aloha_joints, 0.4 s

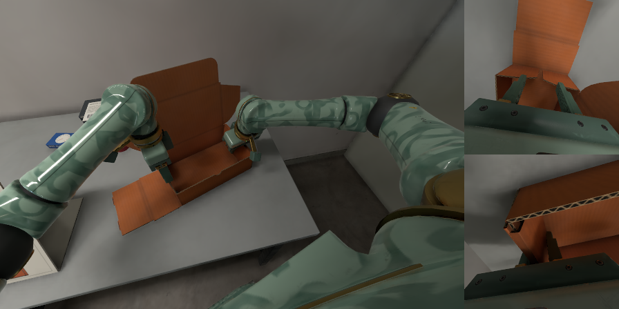R joints 71 55 -77 112 79 -86 82, 524 -252 28, 35 4 -94, -5 100 2, 20. L joints 75 3 -64 81 111 -137 30, 510 -13 87, -1 0 -100, 100 3 -1, 61. Torso joints 252. Base. Camera 168 -37 501, 55 -31 -77, -49 -87 0
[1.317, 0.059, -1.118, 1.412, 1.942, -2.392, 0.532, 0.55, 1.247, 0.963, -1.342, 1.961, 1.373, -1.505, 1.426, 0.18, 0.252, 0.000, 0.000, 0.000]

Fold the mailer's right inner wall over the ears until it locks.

[1.285, 0.060, -1.118, 1.419, 1.902, -2.375, 0.519, 0.56, 1.250, 0.967, -1.343, 1.953, 1.383, -1.513, 1.416, 0.09, 0.251, 0.000, 0.000, 0.000]
